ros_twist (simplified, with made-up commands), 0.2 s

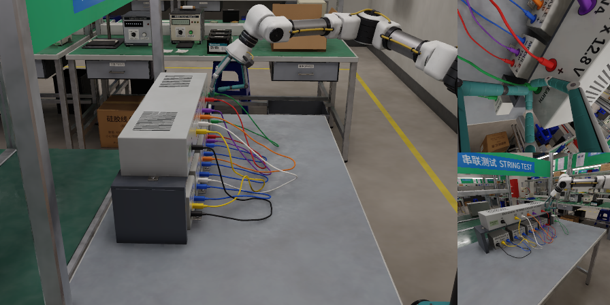R 810 -432 977, 56 -1 -83, 83 -2 56, 13, tips 0 -16 168, 8 -6 194, -11 -6 196. Base. Camera 682 1183 1460, 4 -92 -40, -100 -4 0

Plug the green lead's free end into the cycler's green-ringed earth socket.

twist: {linear: {x: 0.018, y: 0.004, z: 0.005}, angular: {x: 0.00, y: 0.00, z: 0.00}}
gripper: {position: 0.016}
thumb: {thumb_x: 0.000, thumb_y: 0.000, thumb_z: 0.000}
index: {index_x: 0.000, index_y: 0.000, index_z: 0.000}
middle: {middle_x: 0.000, middle_y: 0.000, middle_z: 0.000}
cmd_vel: {linear: {x: -0.002, y: 0.000}, angular: {z: 0.00}}
